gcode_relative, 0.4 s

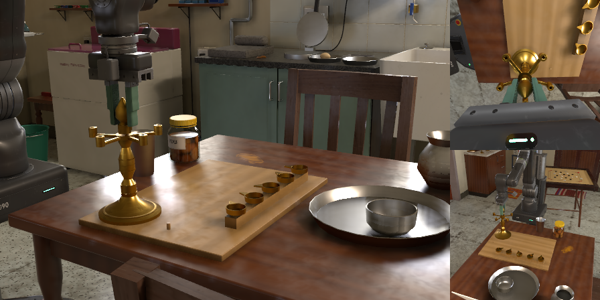R 541 -44 949, 0 0 -100, 99 11 0, 28. Base. Camera 1293 -809 1181, -55 79 -27, 83 56 -2

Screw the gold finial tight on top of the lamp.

G91 G1 X0.1 Y1.1 Z-0.2 A-0.1 B0.0 C-45.0 S0.4
